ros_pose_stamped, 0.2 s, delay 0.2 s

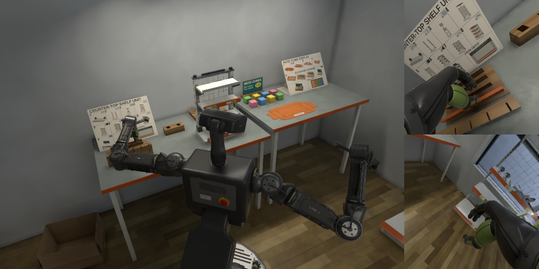R 289 -580 938, 7 -5 -100, 86 -50 8, 42, tips 15 18 124, 24 75 125, 6 75 125, -10 40 66, -21 39 59. L 369 697 843, 1 -3 -100, -70 -72 1, 17, tips 15 -31 125, 24 -63 125, 7 -63 126, -10 -40 66, -21 -39 60. Base. Camera -837 -321 1798, 77 35 -53, 37 -93 -7
right_pose: {position: {x: 0.2888, y: -0.5801, z: 0.9381}, orientation: {x: 0.866, y: 0.498, z: 0.018, w: 0.038}}
right_gripper: {position: 0.0420}
right_thumb: {thumb_x: 0.0146, thumb_y: 0.0182, thumb_z: 0.1242}
right_index: {index_x: 0.0238, index_y: 0.0751, index_z: 0.1253}
right_middle: {middle_x: 0.0059, middle_y: 0.0752, middle_z: 0.1251}
right_ring: {ring_x: -0.0098, ring_y: 0.0401, ring_z: 0.0657}
right_little: {little_x: -0.0211, little_y: 0.0395, little_z: 0.0591}
left_pose: {position: {x: 0.3693, y: 0.6969, z: 0.8433}, orientation: {x: 0.926, y: -0.376, z: 0.011, w: 0.012}}
left_gripper: {position: 0.0165}
left_thumb: {thumb_x: 0.0152, thumb_y: -0.0311, thumb_z: 0.1248}
left_index: {index_x: 0.0239, index_y: -0.0625, index_z: 0.1253}
left_middle: {middle_x: 0.0067, middle_y: -0.0627, middle_z: 0.1256}
left_ring: {ring_x: -0.0099, ring_y: -0.0398, ring_z: 0.0660}
left_little: {little_x: -0.0214, little_y: -0.0391, little_z: 0.0595}
base: {forward: 0.0000, left: 0.0000, turn_left: 0.000}

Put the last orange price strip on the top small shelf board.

right_pose: {position: {x: 0.2884, y: -0.5800, z: 0.9383}, orientation: {x: 0.866, y: 0.498, z: 0.018, w: 0.037}}
right_thumb: {thumb_x: 0.0147, thumb_y: 0.0176, thumb_z: 0.1242}
right_middle: {middle_x: 0.0056, middle_y: 0.0760, middle_z: 0.1251}
right_ring: {ring_x: -0.0098, ring_y: 0.0404, ring_z: 0.0658}
right_little: {little_x: -0.0209, little_y: 0.0395, little_z: 0.0592}
left_pose: {position: {x: 0.3140, y: 0.7375, z: 0.8106}, orientation: {x: 0.926, y: -0.375, z: -0.005, w: 0.040}}
left_gripper: {position: 0.0161}
left_thumb: {thumb_x: 0.0154, thumb_y: -0.0307, thumb_z: 0.1248}
left_index: {index_x: 0.0239, index_y: -0.0618, index_z: 0.1254}
left_middle: {middle_x: 0.0067, middle_y: -0.0632, middle_z: 0.1256}
left_ring: {ring_x: -0.0099, ring_y: -0.0399, ring_z: 0.0653}
left_little: {little_x: -0.0209, little_y: -0.0389, little_z: 0.0589}
base: {forward: 0.0001, left: -0.0001, turn_left: 0.000}
